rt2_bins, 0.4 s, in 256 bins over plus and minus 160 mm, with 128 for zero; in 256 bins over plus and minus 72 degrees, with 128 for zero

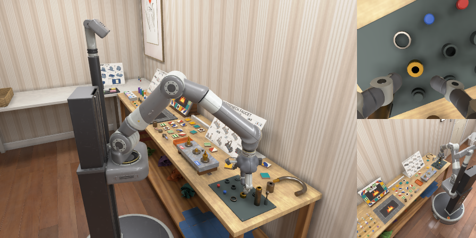R 615 -207 73, 0 3 -100, 19 98 3, 40, tips 0 -33 176, 30 125 157, 0 30 178, -30 125 157. Base. Camera 159 -1099 822, 14 91 -39, 99 -16 -1

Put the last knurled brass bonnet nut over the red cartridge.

0 127 128 102 128 128 128 187 128 128 128 128 128 128 128 128 128 128 128 128 128 128 128
